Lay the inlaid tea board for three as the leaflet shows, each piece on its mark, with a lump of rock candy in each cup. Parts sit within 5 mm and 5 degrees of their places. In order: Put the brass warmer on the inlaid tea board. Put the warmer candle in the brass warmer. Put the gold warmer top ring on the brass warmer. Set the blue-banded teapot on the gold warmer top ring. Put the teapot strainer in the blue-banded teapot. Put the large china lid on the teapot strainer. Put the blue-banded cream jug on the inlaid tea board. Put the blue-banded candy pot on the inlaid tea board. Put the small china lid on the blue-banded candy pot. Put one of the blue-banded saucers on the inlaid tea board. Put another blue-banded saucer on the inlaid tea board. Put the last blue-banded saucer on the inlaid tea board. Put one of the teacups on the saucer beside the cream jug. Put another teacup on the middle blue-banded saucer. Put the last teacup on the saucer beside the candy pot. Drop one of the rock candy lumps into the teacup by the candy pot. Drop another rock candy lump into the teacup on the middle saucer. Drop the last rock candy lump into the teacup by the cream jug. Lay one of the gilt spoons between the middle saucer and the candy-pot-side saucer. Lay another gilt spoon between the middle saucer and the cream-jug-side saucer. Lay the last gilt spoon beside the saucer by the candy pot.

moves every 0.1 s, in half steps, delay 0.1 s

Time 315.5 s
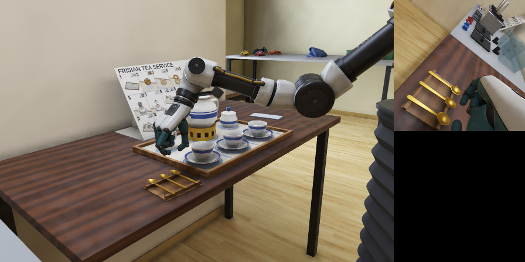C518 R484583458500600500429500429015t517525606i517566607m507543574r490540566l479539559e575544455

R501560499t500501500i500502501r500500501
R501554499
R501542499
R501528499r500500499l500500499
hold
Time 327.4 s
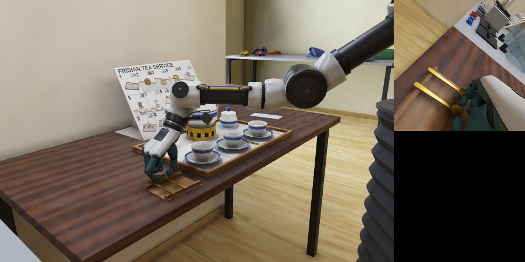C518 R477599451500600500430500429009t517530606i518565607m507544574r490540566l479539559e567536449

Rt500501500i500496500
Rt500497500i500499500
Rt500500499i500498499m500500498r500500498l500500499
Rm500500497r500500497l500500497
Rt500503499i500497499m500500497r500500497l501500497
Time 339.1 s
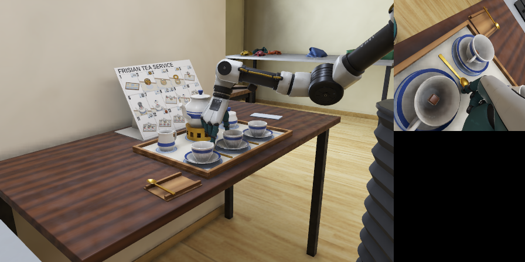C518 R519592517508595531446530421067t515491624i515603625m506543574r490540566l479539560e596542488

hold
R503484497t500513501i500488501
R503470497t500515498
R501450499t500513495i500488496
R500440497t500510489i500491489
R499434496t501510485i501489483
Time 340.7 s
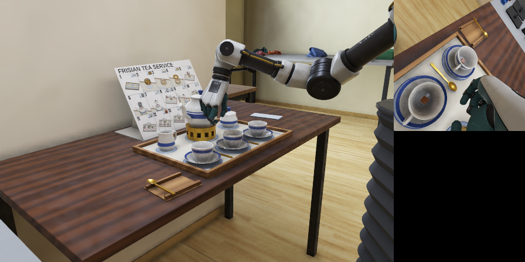C518 R518577516508595531446530421017t517524606i517568608m506543574r490540566l479539560e596539491

R469494441479524507500t500505499i500496499m500500497r500500497l500500498
R463494430476528509500t500501500i500501500m501500500r499500500l500499500
R462494426476530512500m500500501l500500501
R462496426476530512500
R466496430477530514500
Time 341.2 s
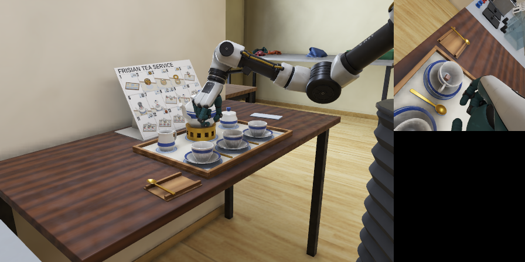C518 R511576503507599514431515430014t517527606i517567607m507543574r490540566l479539559e595542488

R469496436480528514500
R478496454487518510500
hold
R500496494499502501500
hold
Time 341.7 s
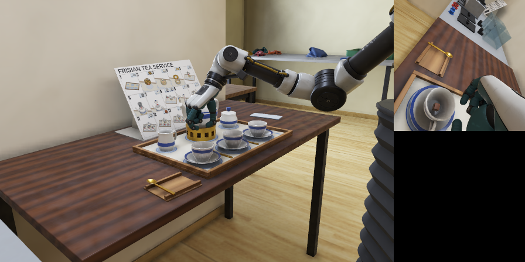C518 R504576490500600500418500442015t517526606i517568607m506543575r490540566l478539560e596546484

hold
R501496499 B502502502
B509510511
B519521525
B529532537
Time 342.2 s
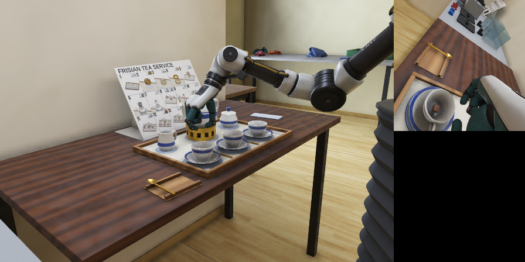C518 R504576489500600500418500442015t517526606i517568607m506543575r490540566l478539560e594546482

B535539544
B536540545
B531535539
B521524527
B509511513
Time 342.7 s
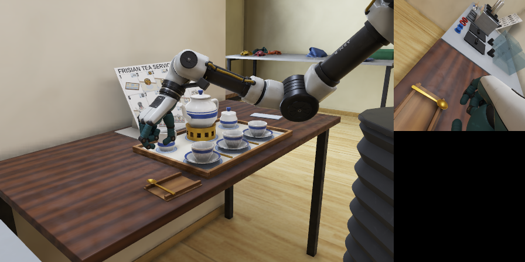C518 R473577448501600500428501431015t517526606i517568607m506543575r490540566l478539560e566546457

hold
hold
hold
hold
hold
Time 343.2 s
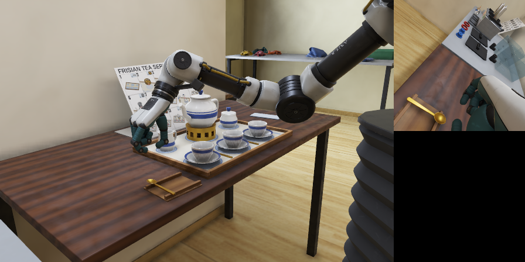C518 R471576444500600500429500429015t517526606i517568607m506543575r490540566l478539560e563546454

hold
hold
hold
hold
hold
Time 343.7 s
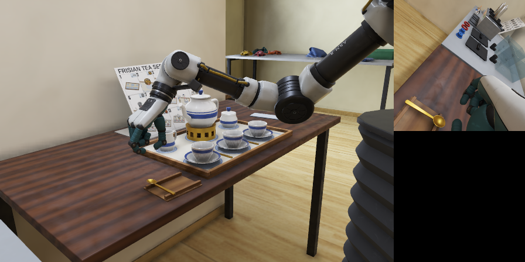C518 R470576443500600500429500429015t517526606i517568607m506543575r490540566l478539560e563546453

R501518499
R500540500
R501564501
R499568501
R500566500
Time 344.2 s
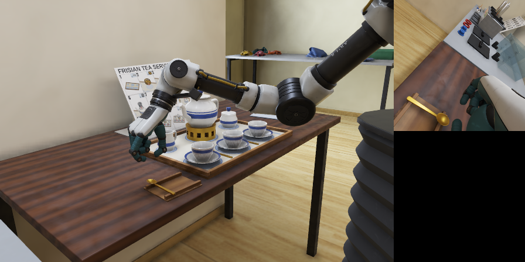C518 R470583443500600500429500429015t517526606i517568607m506543575r490540566l478539560e563547452

R500558500
R503546500
R501534499
R501516499
R501502499
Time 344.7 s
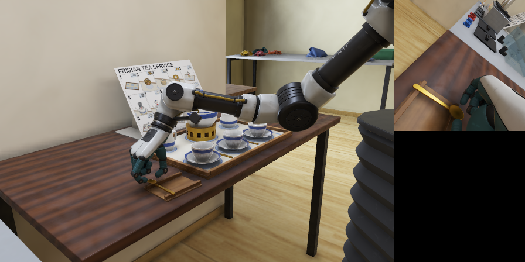C518 R470598444500600500429500429015t517526606i517568607m506543575r490540566l478539560e563549448

hold
hold
Rt501505500i501495500
hold
Ri500495500
Ri500495500
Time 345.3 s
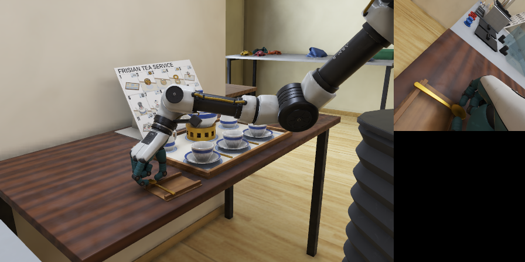C518 R470598444500600500429500429009t518530606i518564608m506543575r490540566l478539560e563550448

Rt500501500
Rt499498499i500499499m500500499l501500499
Rt500500499i500499499m500500497r500500497l501500497
hold
Rt501503499i501497499m500500497r500500497
Rm500500497r500500497l500500498
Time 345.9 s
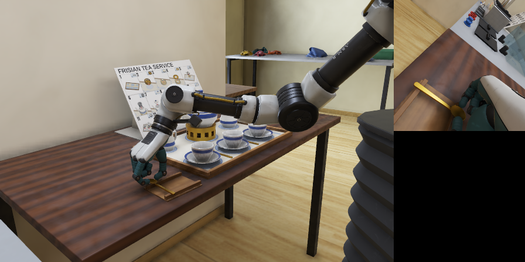C518 R470598444500600500429500429007t517530606i518561607m506543572r490540564l479539558e563550448

Rt500502499m500500497l500500498
Rm500500497r500501497l500500498
Rm500500497l500501498
R501494499m500501498
R501480499
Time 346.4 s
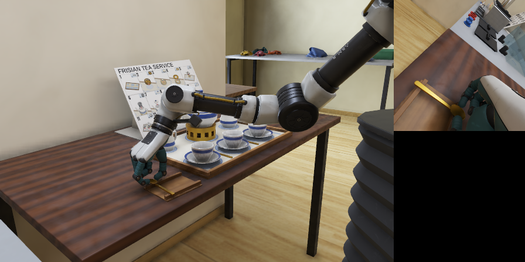C518 R470598444500600500429500429007t518531606i519562607m506543567r490541560l478540555e563550448

R501460499
R507436502503492503500
R517422509504482504500
R533422526504474504500
R551434545507472504500
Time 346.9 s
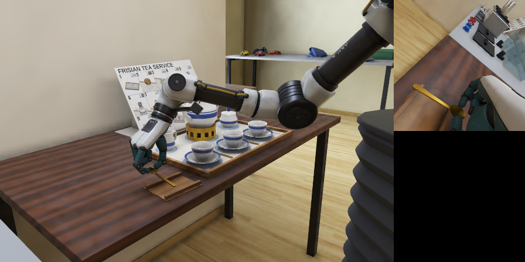C518 R471588444498600501433500426007t518531606i519562608m506544566r490541560l478540554e564548451

R568458560507470504500
R578478567506470506500
R575492567503472506500
R571496562503476506500
R557498551501480504500
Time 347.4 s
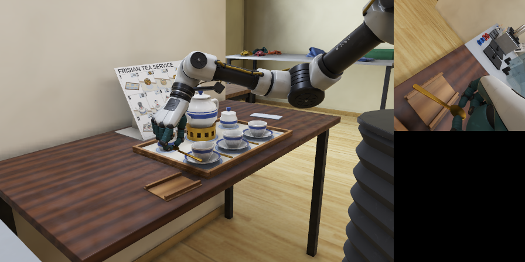C518 R485580458493600506452501412007t518531606i519562608m506544566r490541560l478540554e577539472

R546498539503482503500
R528496523
hold
hold
hold
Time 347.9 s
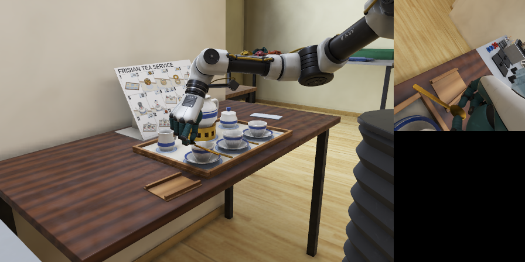C518 R494580467489599506463502407007t518531606i519562608m506544566r490541560l478540554e585528484

hold
B499497498
B497492493
B494486488
B491480483
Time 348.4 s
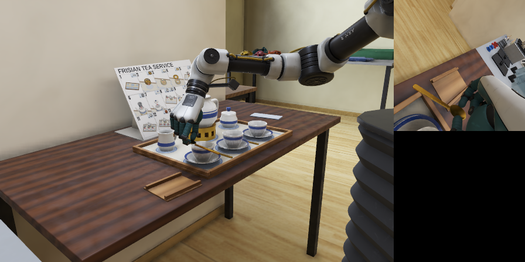C518 R495579469490599506462502407007t518531606i519562608m506544566r490541560l478540554e586528485

B489474479
B487470475
B484465471
B483463468
B482460466
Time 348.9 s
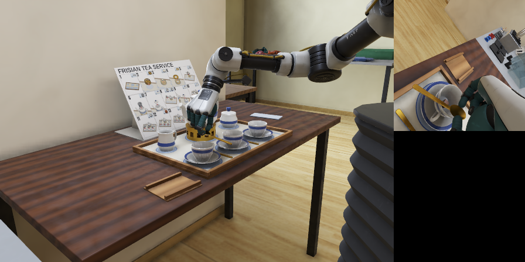C518 R506580490490599507456502410007t518531606i519562608m506544566r490541560l478540554e599528501

B481459465
B481458464
B481458464
B482459466
B482461467
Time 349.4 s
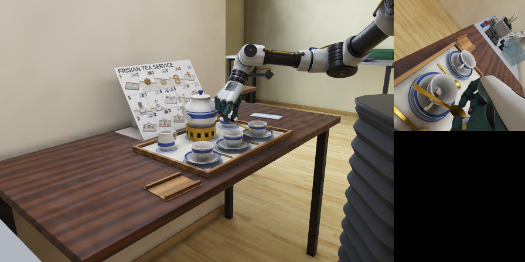C518 R531580528491599508444502417007t518531606i519562608m506544566r490541560l478540554e623528524

B484464469
B486468472
B488472477
B490477481
B492482485
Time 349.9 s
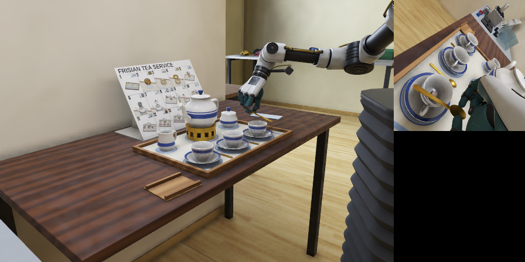C518 R553580554492599509436502423007t518531606i519562608m506544566r490541560l478540554e644528542

B495489491
B498495496
hold
hold
hold
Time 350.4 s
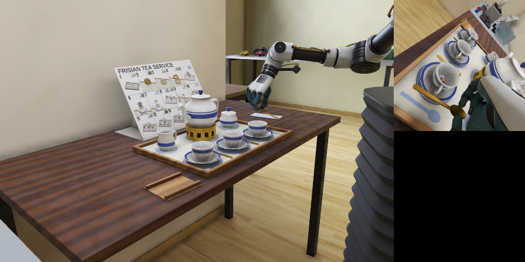C518 R560579561492599509434502425007t518531606i519562608m506544566r490541560l478540554e651528546

hold
R503498500
hold
hold
hold
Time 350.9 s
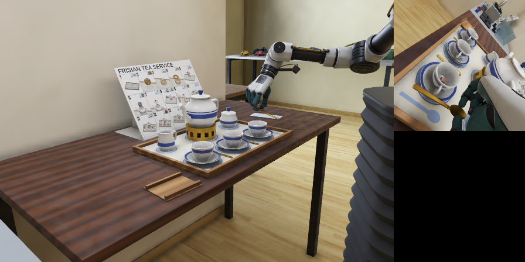C518 R560580561492599509434502425007t518531606i519562608m506544566r490541560l478540554e651528546

R503514497
R504530496500502500500
R506548494
R506552494
R506550494500502500500
R504544496
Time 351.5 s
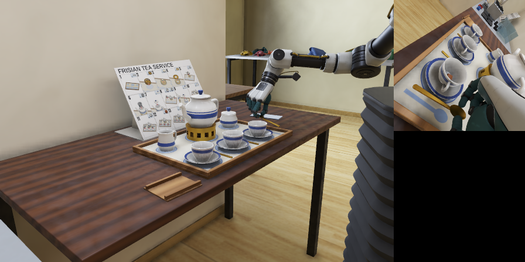C518 R561588561493599509433502426007t518531606i519562608m506544566r490541560l478540554e650533543

R503534497
R503524497
R500512497
R500502497
hold
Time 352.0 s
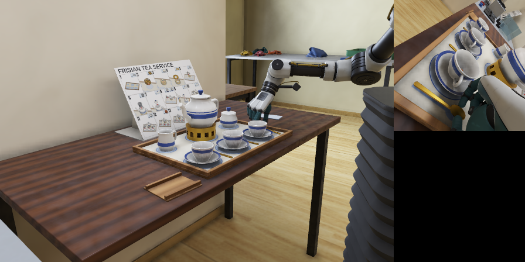C518 R561596561493599509432502426007t518531606i519562608m506544566r490541560l478540554e649538540

hold
hold
R500496500500494500500
R500496503500488500500
R499496501
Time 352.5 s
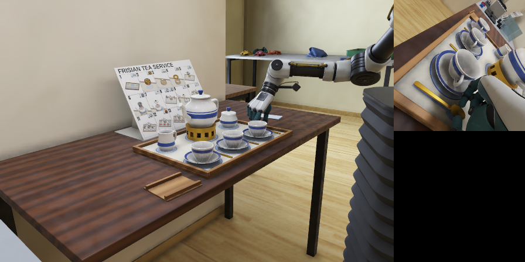C518 R561596561492599509434502425007t518531606i519562608m506544566r490541560l478540554e649538540

hold
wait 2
Rt499500500i500498499
Rt499500500i500499500
Rt500498500i500502500
Rt500497500i500503500
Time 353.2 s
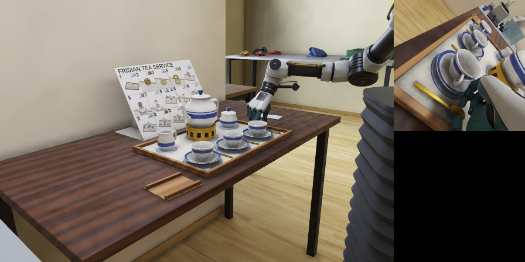C518 R561596561492599508436502423007t518531606i518561607m506544566r490541560l478540554e647538540

Ri500503500
Rt500499500i499503500m500500503r500500502l500500502
Rm500499505r500499504l501499504
Rm500500505r500499504
R501490499m500500504r500500504l501499503
